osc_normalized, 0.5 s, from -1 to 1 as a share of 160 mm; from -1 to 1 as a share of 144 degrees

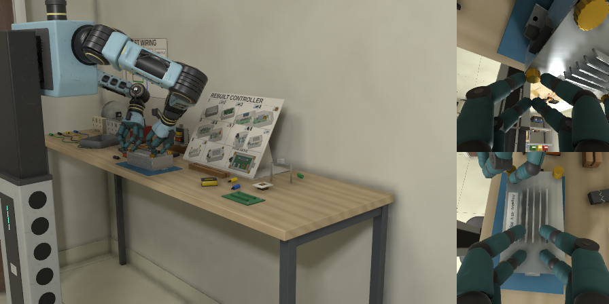R 379 -48 77, -1 58 -82, 100 1 0, 16, tips 19 -16 131, 19 16 131, -19 16 131, -19 -16 131. L 330 70 77, -45 -21 -87, 44 -90 -1, 16, tips 18 16 131, 19 -16 131, -19 -9 131, -19 6 131. Base. Camera -717 -1578 461, 68 70 -21, 72 -69 -1

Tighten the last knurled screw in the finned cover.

[0.000, 0.000, 0.000, 0.000, 0.000, 0.000, 0.72, 0.000, 0.000, 0.000, 0.000, 0.000, 0.000, 0.000, -0.005, 0.008, 0.000, 0.005, 0.008, 0.001, -0.001, -0.003, 0.000, 0.000, -0.004, 1.00, 0.000, -0.196, -0.119, 0.000, 0.264, -0.199, 0.000, 0.235, -0.215, 0.000, -0.253, -0.225, 0.000, 0.000, 0.000]
